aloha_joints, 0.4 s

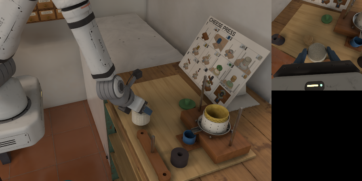R joints 30 32 131 -82 -35 -153, 522 -120 101, 56 34 -76, 51 -86 -1, 69. Torso joints 584. Camera 274 -793 694, 26 77 -58, 95 -33 -1
[0.524, 0.560, 2.284, -1.433, -0.613, -2.666, 0.62, 0.584]

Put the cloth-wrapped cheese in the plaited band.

[0.544, 0.526, 2.066, -1.693, -0.553, -2.217, 0.54, 0.584]
